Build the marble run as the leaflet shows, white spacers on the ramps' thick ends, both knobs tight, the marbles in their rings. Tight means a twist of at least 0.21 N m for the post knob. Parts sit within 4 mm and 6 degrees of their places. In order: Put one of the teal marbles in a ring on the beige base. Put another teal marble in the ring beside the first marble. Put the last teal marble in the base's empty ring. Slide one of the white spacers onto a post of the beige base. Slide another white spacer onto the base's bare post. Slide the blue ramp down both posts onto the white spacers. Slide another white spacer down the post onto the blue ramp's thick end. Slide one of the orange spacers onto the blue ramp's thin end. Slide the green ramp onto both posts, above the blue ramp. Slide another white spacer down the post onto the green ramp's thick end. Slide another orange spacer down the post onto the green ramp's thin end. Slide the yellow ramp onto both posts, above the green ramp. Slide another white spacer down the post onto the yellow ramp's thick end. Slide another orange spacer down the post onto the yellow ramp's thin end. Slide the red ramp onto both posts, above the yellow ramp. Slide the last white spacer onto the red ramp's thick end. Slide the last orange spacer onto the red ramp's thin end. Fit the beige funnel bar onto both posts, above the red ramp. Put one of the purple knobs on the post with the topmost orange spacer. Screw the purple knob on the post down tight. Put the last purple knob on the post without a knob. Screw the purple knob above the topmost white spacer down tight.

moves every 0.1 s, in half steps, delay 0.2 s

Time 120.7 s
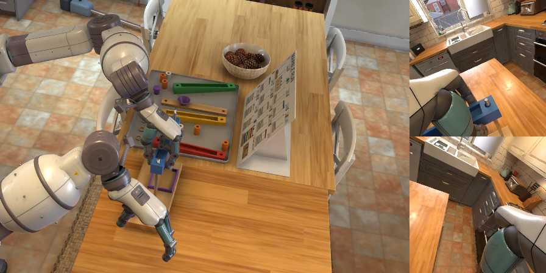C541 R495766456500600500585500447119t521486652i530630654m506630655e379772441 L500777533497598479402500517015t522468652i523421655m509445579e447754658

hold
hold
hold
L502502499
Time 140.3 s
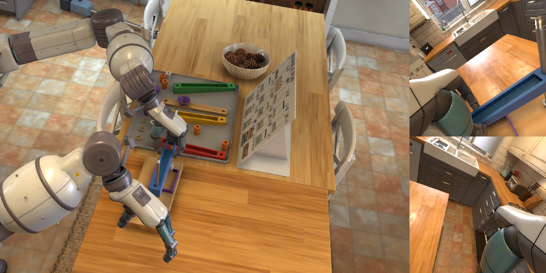C541 R495767456500600500585500447119t521486652i530630654m506630655e379772441 L506796564500600500402500518014t522466653i524419655m509444578e446761679

L500512500
L498512501
L498512501
L500510500
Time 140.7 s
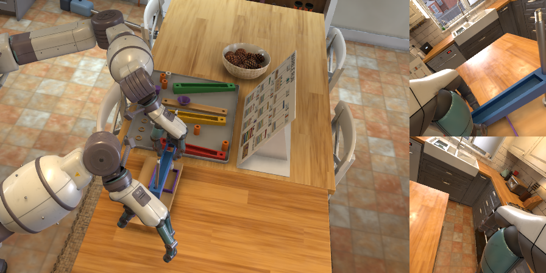C541 R495767456500600500585500447119t521486652i530630654m506630655e379772441 L506799564500600500402500518014t522466653i524419655m509444578e447762679

L500510500
L499512498
L500512500
L500512500
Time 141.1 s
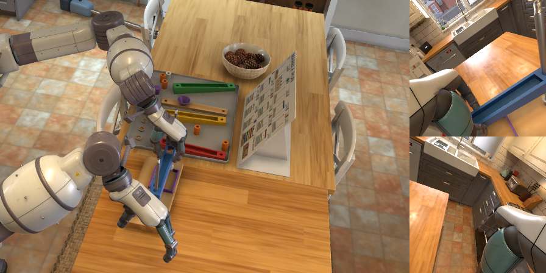C541 R495767456500600500585500447119t521486652i530630654m506630655e379772441 L506801564500600500402500518015t522466653i524419655m509444578e447764679

L500512500
L500512500
L500512500
L498512501
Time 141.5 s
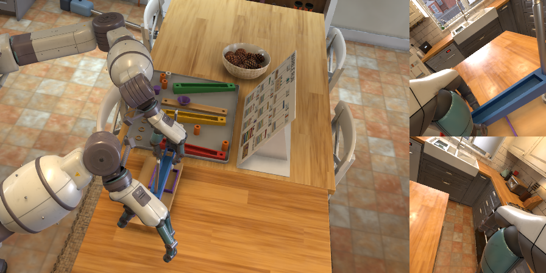C541 R495767456500600500585500447119t521486652i530630654m506630655e379772441 L506804564500600500402500518015t522466653i524419655m509444578e447765680

L498512501
L500510500e500498500
L499510498
L499510498
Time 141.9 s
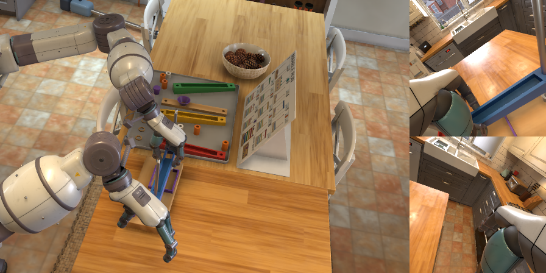C541 R495767456500600500585500447119t521486652i530630654m506630655e379772441 L506806564500600500402500518014t522466653i524419655m509444578e448766680

L498516501
L500512500
L500512500
L498510501
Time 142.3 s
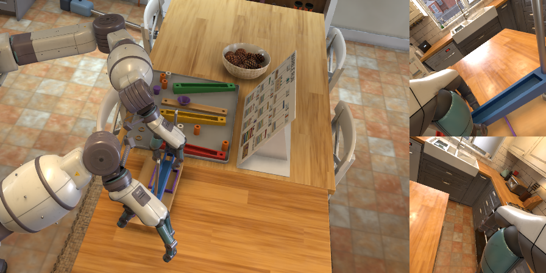C541 R495767456500600500585500447119t521486652i530630654m506630655e378771441 L506809564500600500402500518014t522466653i524419655m509444578e448767680

L498510501
L500510500
L499512498
L499512498
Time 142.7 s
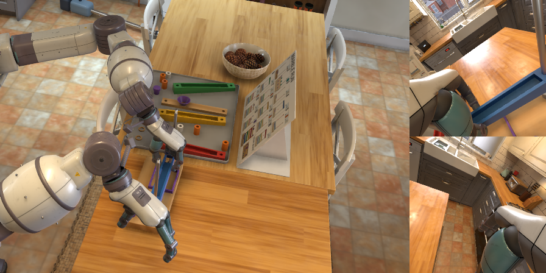C541 R495767456500600500585500447119t521486652i530630654m506630655e378771441 L506811564500600500402500518014t522466653i524419655m509444578e448769680

L500512500
L500512500
L500512500
L500510500
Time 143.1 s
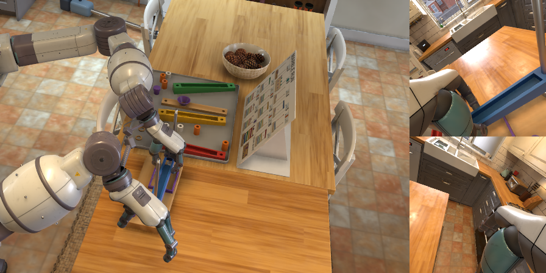C541 R495767456500600500585500447119t521486652i530630654m506630655e378771441 L506814564500600500402500518014t522466653i524419655m509444578e448770681

L498510501
L498512501
L499512498e500498500
L499512498
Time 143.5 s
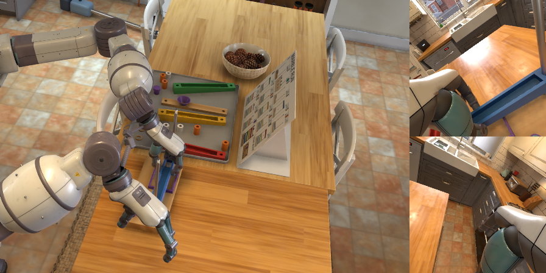C541 R495767456500600500585500447119t521486652i530630654m506630655e378771441 L506816564500600500402500518014t522466653i524419655m509444578e448772681

L498510501
L498510501
L500512500
L499512498
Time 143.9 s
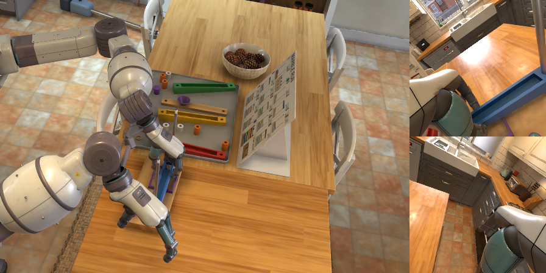C541 R495767456500600500585500447119t521486652i530630654m506630655e378772441 L506818564500600500402500518014t522466653i524419655m509444578e448772681

hold
L500500500
hold
Lt504471491
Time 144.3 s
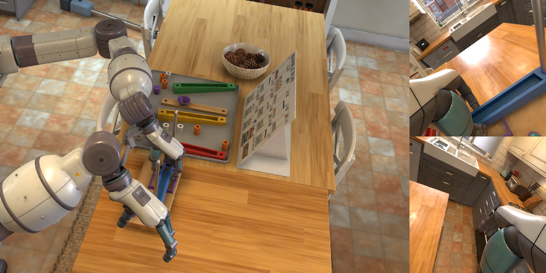C541 R495767456500600500585500447119t521486652i530630654m506630655e378772441 L506820564500600500402500518014t522466653i524419655m509444578e449773681

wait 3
Lt503479494i502520494
Lt501494499i501506499
Lt500501500i500499500
hold
hold
Lt500501500i500500499
L500496500i500499500
L500474500t500501500
L494452502i500499500
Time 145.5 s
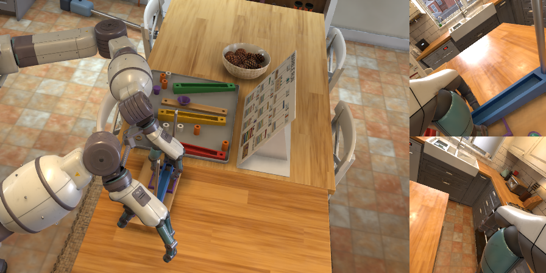C541 R495767456500600500585500447119t521486652i530630654m506630655e378772441 L506819564500600500402500518019t522469653i524416654m509444578e449772681

L471442506498500501500
L445452512496500501500i499500500m500501506e488472524
L416470518492498502500i499500500m500502509e485480542
L397490525490498503500m500501510e484496552
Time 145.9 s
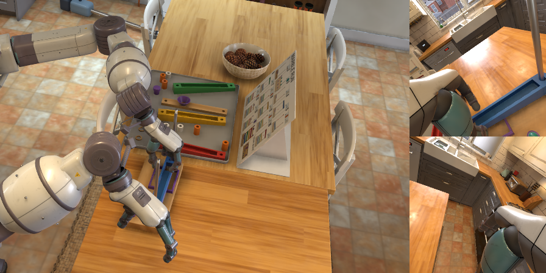C541 R495767456500600500585500447119t521486652i530630654m506630655e378772441 L498809565499600498402500518019t522470653i523415655m509445582e447768683

L394500537490500503500t499500500i499499500m500500507e480506568
L412504554490500503500m500499504e475514580
L453504582490500503500m500500503e465518595
L491506607489500505500m500500502e453528611
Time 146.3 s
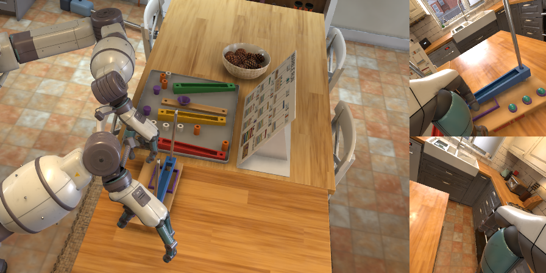C541 R495767456500600500585500447119t521486652i530630654m506630655e379772441 L479808574499600490401501517019t521470653i522414655m509446591e443768697

L515504618489500505500e442530618
L522506619491498505500e437532616
L523506616490498503500e433532607
L521508617490500503500e426536604
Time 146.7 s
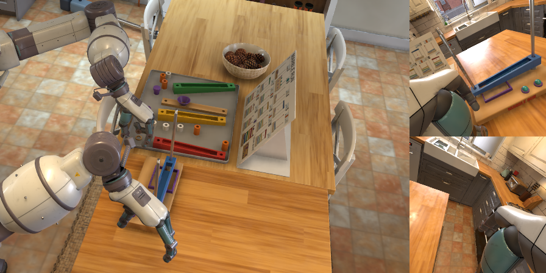C541 R495767456500600500585500447119t521486652i530630654m506630655e378772441 L481809594498599484401500517019t521470653i522414655m509446592e432774720

L521504617490500503500e422530597
L521504617490498503500e421528587
L521508617490498503500e421530579
L521506617490500503500e416526576
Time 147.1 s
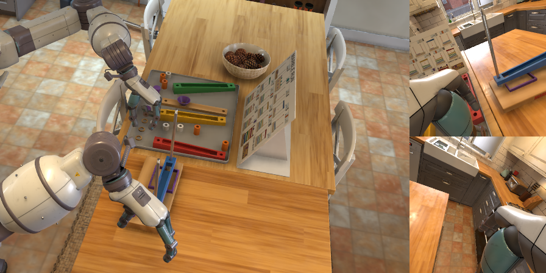C541 R495767456500600500585500447119t521486652i530630654m506630655e378772441 L485810618496597477401500516019t521470653i522414655m509446592e416780740

L521506617490500503500e417524567
L521504617490500503500e419516559
L521506617490498503500
L520504615490498501500
